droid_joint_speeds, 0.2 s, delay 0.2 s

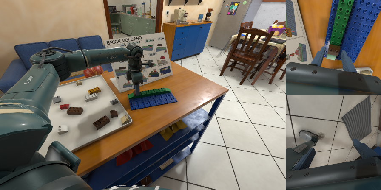R joints 28 51 -123 86 -126 31 -67, 6 -339 481, -43 0 -90, -69 -64 33, 110. L joints 91 52 -93 80 -89 87 -16, 534 334 911, 2 0 -100, -71 -71 -1, 46. Torso joints 353. Base. Head 30 39. Camera 104 43 1293, 67 39 -63, 50 -86 0

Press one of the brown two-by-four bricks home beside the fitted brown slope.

[0.00, 0.00, 0.00, 0.00, 0.01, 0.00, -0.01, 0.00, 0.13, 0.67, 0.10, 1.00, 0.08, 0.24, 0.91, 0.59, 0.000, 0.000, 0.000, 0.00, 0.00, 0.00]
